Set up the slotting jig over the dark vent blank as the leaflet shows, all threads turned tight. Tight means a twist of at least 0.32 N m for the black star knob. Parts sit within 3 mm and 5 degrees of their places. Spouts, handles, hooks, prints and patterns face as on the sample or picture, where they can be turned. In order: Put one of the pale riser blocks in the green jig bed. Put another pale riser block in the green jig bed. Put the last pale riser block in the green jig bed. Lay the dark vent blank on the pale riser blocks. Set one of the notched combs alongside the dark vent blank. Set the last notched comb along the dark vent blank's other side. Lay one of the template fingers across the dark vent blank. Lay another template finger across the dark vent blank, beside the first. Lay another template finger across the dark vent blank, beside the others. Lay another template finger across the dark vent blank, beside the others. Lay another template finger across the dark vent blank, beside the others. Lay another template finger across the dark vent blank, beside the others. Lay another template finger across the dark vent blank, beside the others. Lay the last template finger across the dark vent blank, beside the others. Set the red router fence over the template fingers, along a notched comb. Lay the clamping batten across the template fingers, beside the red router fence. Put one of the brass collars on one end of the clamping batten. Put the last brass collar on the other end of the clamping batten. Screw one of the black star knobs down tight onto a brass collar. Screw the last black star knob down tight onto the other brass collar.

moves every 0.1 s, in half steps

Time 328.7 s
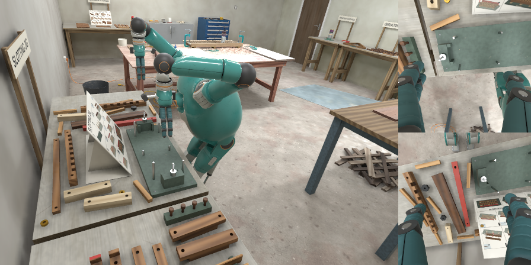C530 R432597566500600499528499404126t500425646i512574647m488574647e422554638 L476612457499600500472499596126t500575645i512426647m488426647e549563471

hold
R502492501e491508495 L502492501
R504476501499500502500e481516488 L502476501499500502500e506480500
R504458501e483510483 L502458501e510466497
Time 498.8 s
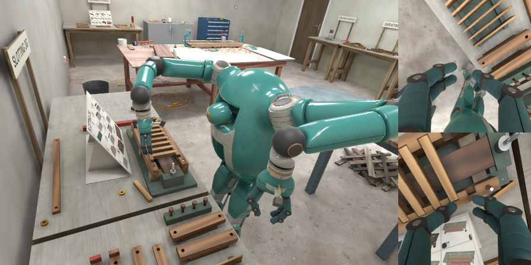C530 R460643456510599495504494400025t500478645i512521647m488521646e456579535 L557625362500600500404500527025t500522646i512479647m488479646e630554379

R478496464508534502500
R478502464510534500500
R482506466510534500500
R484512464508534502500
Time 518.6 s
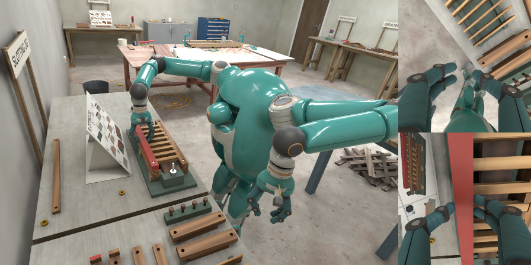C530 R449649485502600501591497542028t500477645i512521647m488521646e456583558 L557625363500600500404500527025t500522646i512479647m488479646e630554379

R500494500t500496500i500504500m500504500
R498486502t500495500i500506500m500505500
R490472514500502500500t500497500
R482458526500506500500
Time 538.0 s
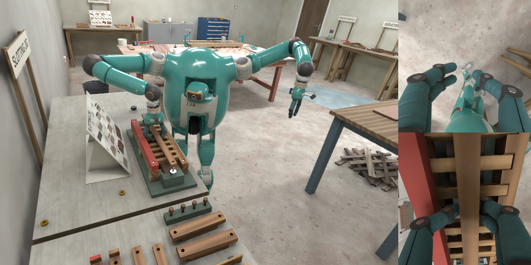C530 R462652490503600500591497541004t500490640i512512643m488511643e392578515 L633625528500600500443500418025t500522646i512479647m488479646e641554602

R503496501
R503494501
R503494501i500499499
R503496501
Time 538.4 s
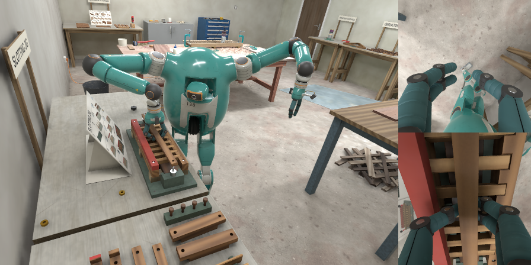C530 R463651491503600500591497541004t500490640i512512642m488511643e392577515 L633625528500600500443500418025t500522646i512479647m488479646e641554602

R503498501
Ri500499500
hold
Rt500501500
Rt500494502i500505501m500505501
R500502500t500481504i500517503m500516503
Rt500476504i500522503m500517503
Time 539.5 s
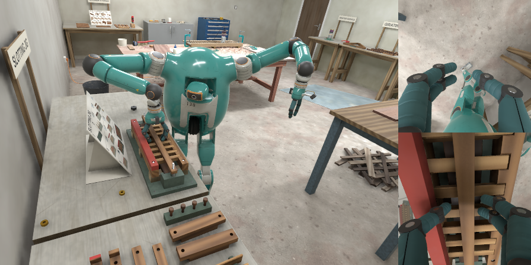C530 R463652491503600500591497541047t500468645i512534647m488530646e393577514 L633625528500600500443500418025t500522646i512479647m488479646e641554602

R503498503i500497500
R505496502m500501500
Rm500499500
hold
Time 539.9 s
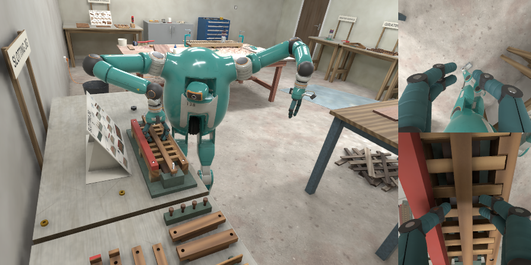C530 R464651491503600500591497541046t500468645i512531647m488531647e393577514 L633625528500600500443500418025t500522646i512479647m488479646e641554602

hold
R498496501
R498488501
R500476500
R500466500
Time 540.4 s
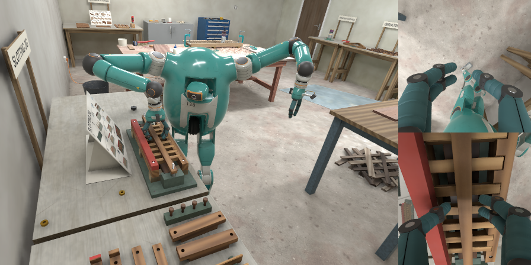C530 R464649491503600500591497541046t500468645i512531647m488531647e393576515 L633625528500600500443500418025t500522646i512479647m488479646e641554602

R500468500
R500474500
R500486500
hold
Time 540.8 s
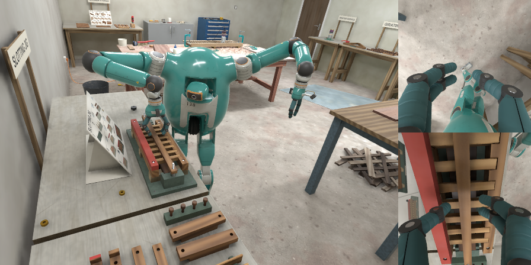C530 R464643491503600500591497541046t500468645i512531647m488531647e392573515 L633625528500600500443500418025t500522646i512479647m488479646e641554602

R500500500
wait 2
Rt500493502i500506501m500506501
Rt500483504i500520503m500520503
Rt500466502i500529502m500532502
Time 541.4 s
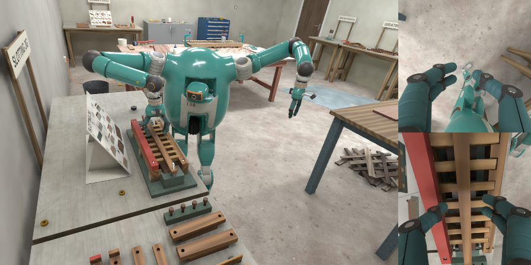C530 R464643491503600500591497541066t500458648i512542649m488542649e392573515 L633625528500600500443500418025t500522646i512479647m488479646e641554602

Rt500466500i500536499m500533500
Rt500472497i500527497m500525497
Rt500484496m500515497
hold
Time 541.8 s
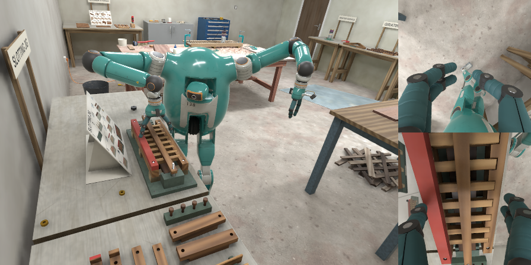C530 R464643491503600500591497541126t500427647i512572647m488570648e392573515 L633625528500600500443500418025t500522646i512479647m488479646e641554602

hold
Rt500504500i500496500m500497500
R499498498t500513500i500488500m500489500
R501496496500502500500
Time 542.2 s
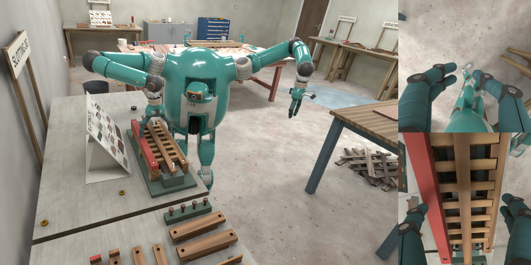C530 R464642491503600501591497541117t500432646i512566647m488566648e392573515 L633625528500600500443500418025t500522646i512479647m488479646e641554602

R499494492498504501500t500511499i500490499m500490499
R497492486500506500500t500507500i500490499m500491499
R495490479500508500500t500506500i500489499m500490499
R494492470500510500500t500505500i500488500m500489500
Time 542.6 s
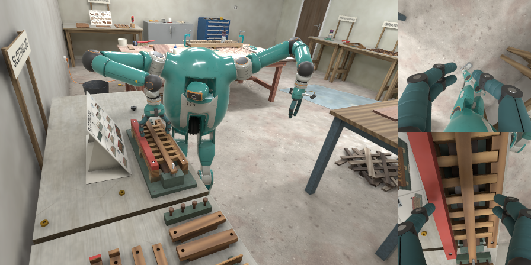C530 R463641488503600500593497537095t500442646i512554646m488554647e393573515 L633625528500600500443500418025t500522646i512479647m488479646e641554602

R494492464500514500500t500506500i500487498m500488500
R494492458500516500500t500507500i500487494m500488496
R492492452500516500500t500508500i500487489m500488492e509494490
R490494448500516500500t500508500i500487486m500487485
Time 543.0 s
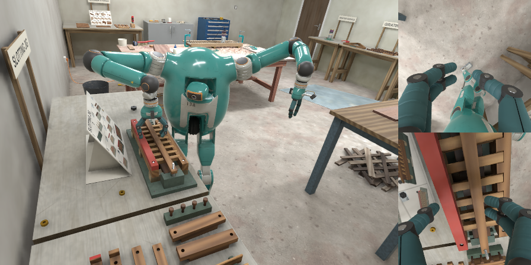C530 R461639478503600500597497525071t500450646i512537639m488539642e394572514 L633625528500600500443500418025t500522646i512479647m488479646e641554602

R492496446498518501500t500509497i500489490m500488488
R491498444498520501500t500509493i500490494m500489491
R488500441498520501500t500509490i500491498m500490497
R485502440500520500500t500512486i500494499m500492499
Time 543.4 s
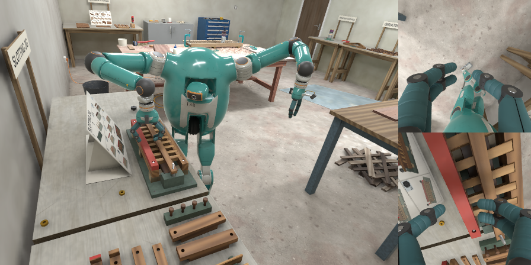C530 R459638465503600499599497511047t500461638i512525631m488526631e397573511 L633625528500600500443500418025t500522646i512479647m488479646e641554602

R485504440500520500500t500511490i500496500
R485506440498522501500t500509494i500498500
R483510440498524501500t500507498
R481514441500524500500t500506500e523506481
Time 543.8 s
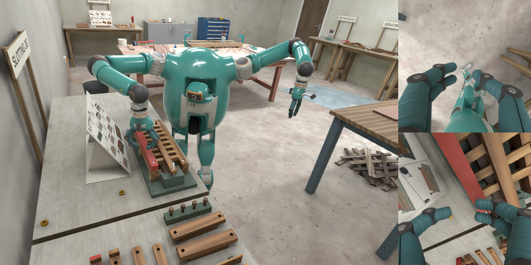C530 R456640454503600499600497496033t500472630i512522631m488522631e401576507 L633625528500600500443500418025t500522646i512479647m488479646e641554602

R479518441500524500500t500505500
R478520442498524501500
R475526447499526503500
R474528450498526501500
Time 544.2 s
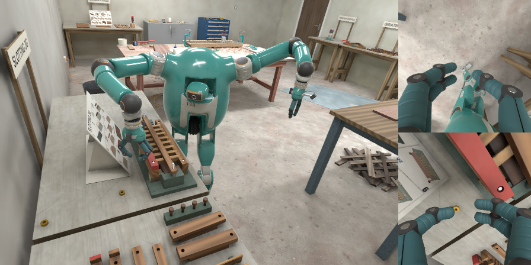C530 R450645440502600499597498475029t500476630i512522631m488522631e406579503 L633625528500600500443500418025t500522646i512479647m488479646e641554602

R475530452498526501500
R474536456500526500500
R473540459500526500500
R475542464498524501500
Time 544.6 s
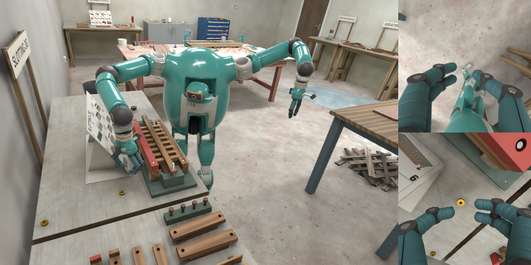C530 R445653431502600498590497457028t500477630i512522631m488522631e412584499 L633625528500600500443500418025t500522646i512479647m488479646e641554602

R476542468498522501500
R478546474500520500500
R480544479500516500500
R485540486498512501500
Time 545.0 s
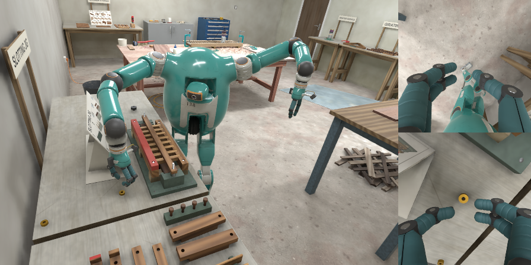C530 R440662425502600498583497445028t500477630i512522631m488522631e416590497 L633625528500600500443500418025t500522646i512479647m488479646e641554602

R490534491498508501500
R496524495
R499516498500502500500
hold
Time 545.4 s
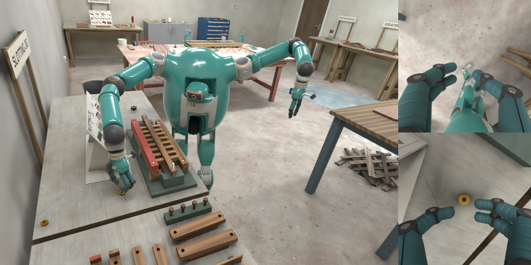C530 R439667424502600498582497442028t500477630i512522631m488522631e418594496 L633625528500600500443500418025t500522646i512479647m488479646e641554602

hold
hold
R500506500
R501516502501500502500
R501528502
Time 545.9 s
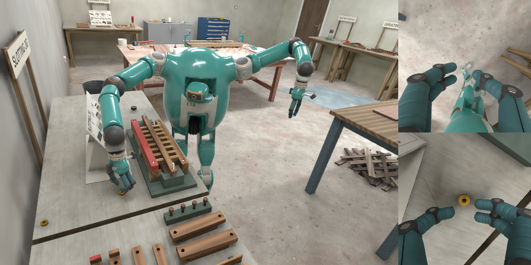C530 R439669425501600498582498442028t500477630i512522631m488522631e419595496 L633625528500600500443500418025t500522646i512479647m488479646e641554602

R499534503e509512497
R499534503
R500528500t500503500i500496500m500496500
R501522502t500504500i500495500m500495500
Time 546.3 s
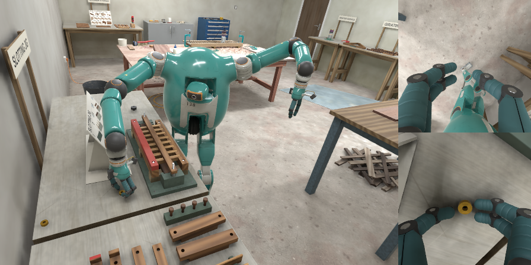C530 R439675425501600498582498442028t500477630i512522631m488522631e421598496 L633625528500600500443500418025t500522646i512479647m488479646e641554602

R500512500i500495500m500495500
Rt500504500i500495500m500495500
Ri500495500m500495500
Rt500503500i500495500m500495500
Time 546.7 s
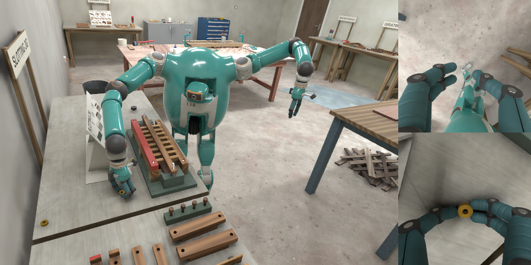C530 R439677425501600498582498442017t500481630i512516631m488516631e421599496 L633625528500600500443500418025t500522646i512479647m488479646e641554602

Rt500499500i500495500m500495500
Rt500500499i500499499m500499499
Rt500502498i500499498m500498498
R500498500
R506486500t500505498i500498499m500497499
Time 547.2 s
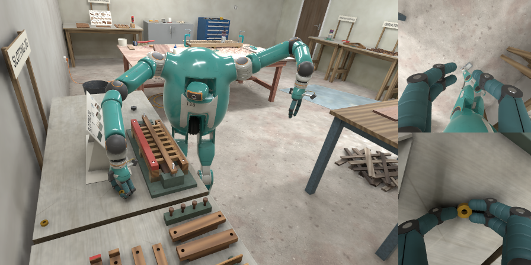C530 R439677425501600498582498442016t500481629i512514630m488514631e421599496 L633625528500600500443500418025t500522646i512479647m488479646e641554602

R515470499500502500500
R534448499500504500500t500504499
R551432499500506500500t500503499i500497499
R562422502500512500500m500496498
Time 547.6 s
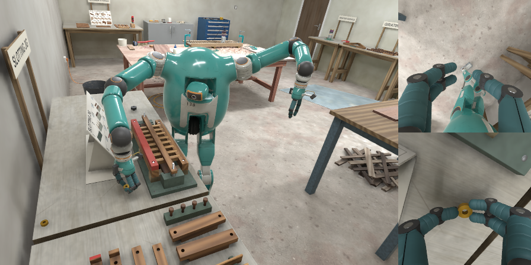C530 R446667425501600498580498440014t500482629i512514631m488514631e421593495 L633625528500600500443500418025t500522646i512479647m488479646e641554602

R569418503502516499500e519452489
R575420508502518499500
R579426513502520499500
R584438521500522500500
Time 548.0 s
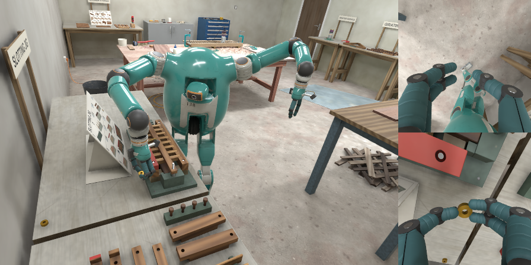C530 R459652426501600498573498431014t500482629i512514631m488514631e425584493 L633625528500600500443500418025t500522646i512479647m488479646e641554602

R588450528500522500500
R588466535500520500500
R585480536500518500500e532482493
R571494532500512500500e528488495
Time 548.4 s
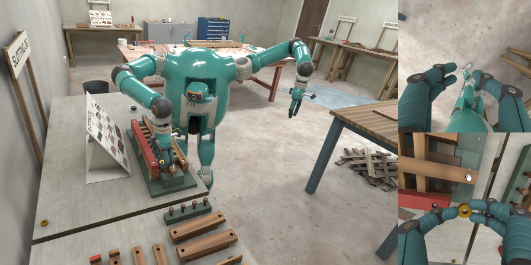C530 R480642434501600498560498420014t500482629i512514631m488514631e431579491 L633625528500600500443500418025t500522646i512479647m488479646e641554602

R554502526502508499500e521496495
R531508517
R515506507
hold
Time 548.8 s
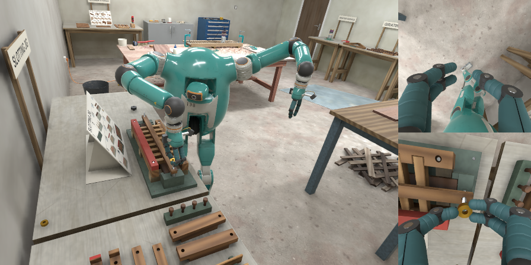C530 R488643437501600499557498418014t500482629i512514631m488514631e435579490 L633625528500600500443500418025t500522646i512479647m488479646e641554602

hold
hold
R500502500497500499500
R500504500495500498500
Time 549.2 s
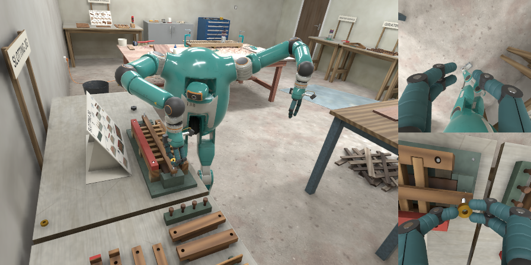C530 R489643438501600498557498418014t500482629i512514631m488514631e434579490 L633625528500600500443500418025t500522646i512479647m488479646e641554602

R501508502492502496500
R501510502492502496500
R499510503493500498500
R498512501
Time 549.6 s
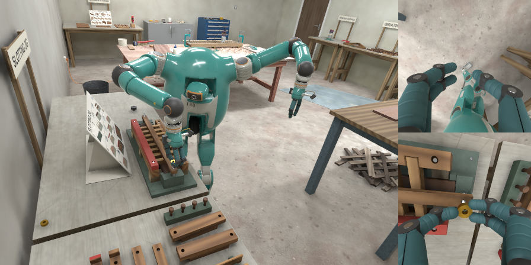C530 R489645438503600492557492418014t500482629i512514631m488514631e431579491 L633625528500600500443500418025t500522646i512479647m488479646e641554602

R500516500
R502520499t500502500m500496497
R500522500
R500522500
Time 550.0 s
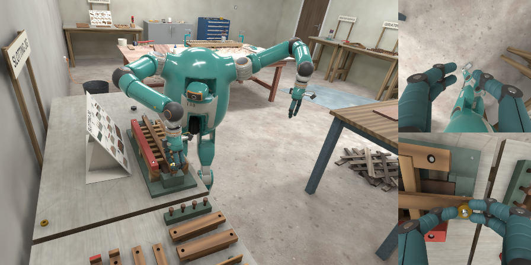C530 R489650438503600492557492418015t500482630i512514631m488514631e431582491 L633625528500600500443500418025t500522646i512479647m488479646e641554602

R500516500
R500510500
R500504500
hold
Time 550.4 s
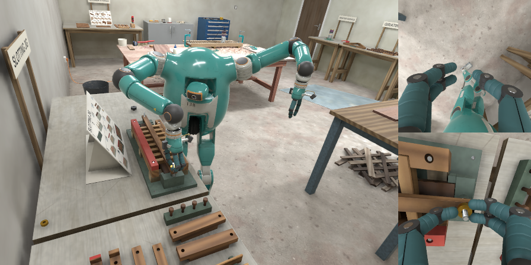C530 R489651438503600492557492418015t500482630i512514630m488514631e431583491 L633625528500600500443500418025t500522646i512479647m488479646e641554602

hold
E491500
E467500
E437500
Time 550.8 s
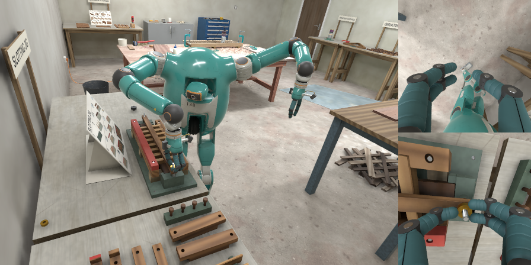C530 R489651438503600492557492418015t500482629i512514630m488514631e431583491 L633625528500600500443500418025t500522646i512479647m488479646e641554602

E413501
E409501
E427500
hold
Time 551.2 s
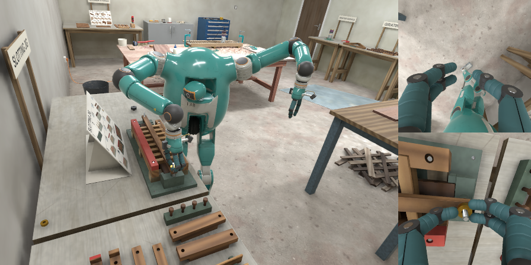C530 R489651438503600492557492418015t500482629i512514630m488514631e431583491 L633625528500600500443500418025t500522646i512479647m488479646e641554602

hold
hold
hold
hold
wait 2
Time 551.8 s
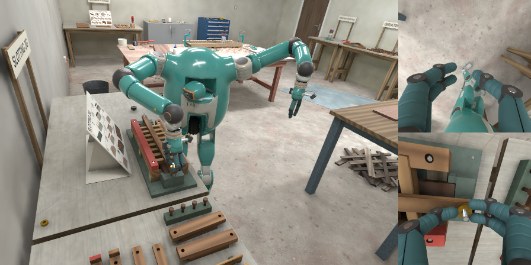C530 R489651438503600492557492418015t500482629i512514630m488514631e431583491 L633625528500600500443500418025t500522646i512479647m488479646e641554602

R500504500t500501500i500498500m500498499
Rt500501500i500499500m500499500
Rt500498500i500501500m500501500
R500502500t500497500i500503500m500503500
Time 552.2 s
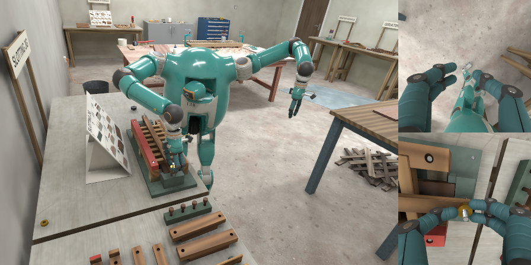C530 R489651438503600492557492418016t500482629i512514631m488515631e431583491 L633625528500600500443500418025t500522646i512479647m488479646e641554602

R500496500t500495500i500504499m500504499
R497488500t500495501i500505500m500504500
R489468500i500505500m500504500
R477452503500498500500t500500501
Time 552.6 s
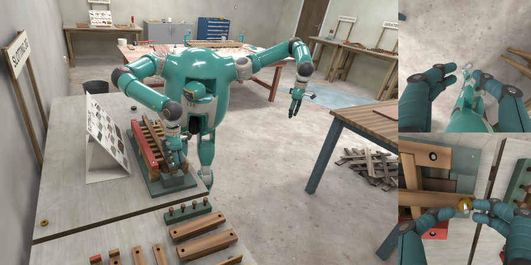C530 R487647438503600492557492418025t500477629i512519631m488519631e430582491 L633625528500600500443500418025t500522646i512479647m488479646e641554602

R451450508501494501500t500501500m500502500
R424456513501492501500e440468525
R404466516501492504500e428470534
R394474517501492504500e426478537
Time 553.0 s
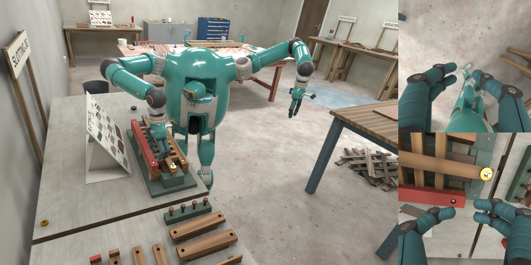C530 R470638441501600493561493421026t500478629i512521631m488521631e418575496 L633625528500600500443500418025t500522646i512479647m488479646e641554602

R393484519503490503500e427486541
R393484519503490503500
R396482519501492504500
R404490519503494506500
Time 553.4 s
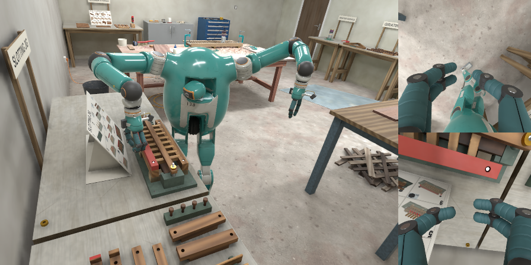C530 R449635445500600494566495425026t500478629i512521631m488521631e403572506 L633625528500600500443500418025t500522646i512479647m488479646e641554602

R428494514503494506500
R455496509
R479498505
hold
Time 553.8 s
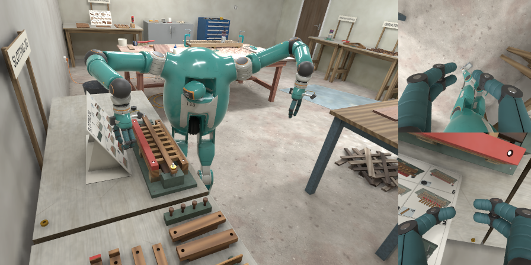C530 R438634447498600495568498427026t500478629i512521631m488521631e397571511 L633625528500600500443500418025t500522646i512479647m488479646e641554602

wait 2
R500500500
hold
B504502500
B511506500
B519510499
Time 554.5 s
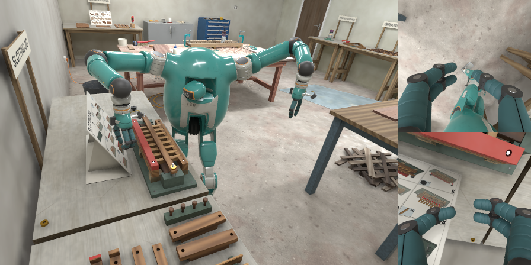C530 R438633446498600495568498427026t500478629i512521631m488521631e398571509 L633624528500600500443500418025t500522646i512479647m488479646e642554600

B527514499
B535518499
B541521499
B547524499
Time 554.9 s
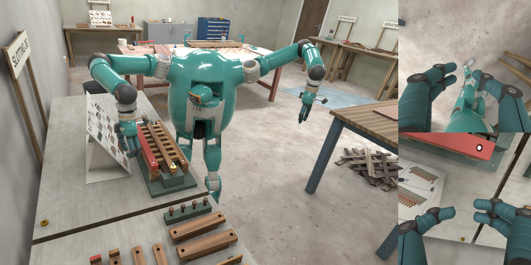C530 R447634432498600495568498427026t500478629i512521631m488521631e407571496 L642625513500600500442500418025t500522646i512479647m488479646e651554586

B552527499
B556529499
B559531498
B561532498
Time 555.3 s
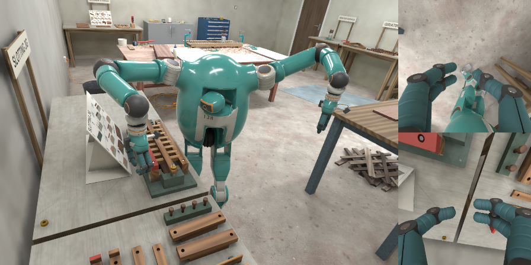C530 R462634410498600495568498426026t500478629i512521631m488521631e421571474 L657625489500600500442500418025t500522646i512479647m488479646e666554563

B562532498
B561532499
B560531499
B559530499
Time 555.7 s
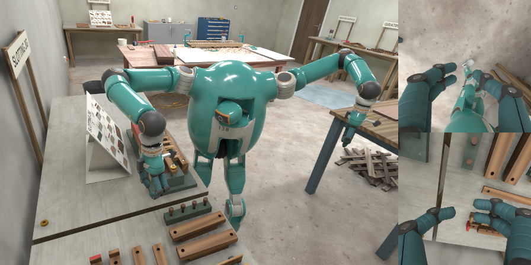C530 R477634384497600495567498426026t500478629i512521631m488521631e437571449 L673625463500600500442500419025t500522646i512479647m488479646e682554537

B557529498
B552527498
B547525499
B541522499
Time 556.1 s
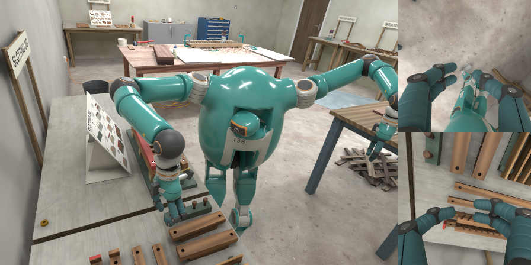C530 R491634362497600495567498426026t500478629i512521631m488521631e450571427 L686625440500600500441500419025t500522646i512479647m488479646e696554515

B535518499
B528514499
B521511500
B513507500
